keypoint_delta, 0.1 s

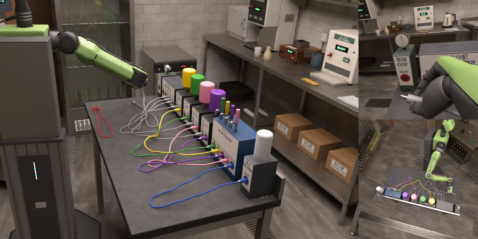R -204 713 2016, -3 76 65, 98 -11 17, 4, tips 15 33 124, 16 59 126, 7 45 62, -10 43 55. Base. Camera 845, 2 42 91, 100 -4 0

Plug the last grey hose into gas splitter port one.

R498502506506501500497502498t501509498i501491497m500500500r500500500 B532500514
